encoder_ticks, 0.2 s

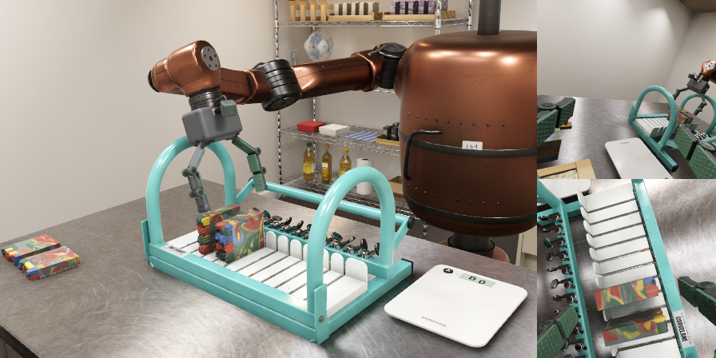R joints 82 35 -37 34 -101 99 -77, 753 -167 153, 0 33 -94, 100 0 0, 138. L joints -2 39 41 113 -78 62 -40, 505 418 261, 84 -54 -7, -54 -84 4, 138. Torso joints 386. Camera 1425 542 503, -70 -65 -30, -67 74 -3
2984,2450,1629,2439,894,3180,1174,138,2026,2496,2514,3339,1160,2753,1594,138,386

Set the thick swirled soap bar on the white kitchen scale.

2968,2445,1626,2445,892,3164,1174,138,2026,2496,2514,3339,1159,2753,1594,138,386
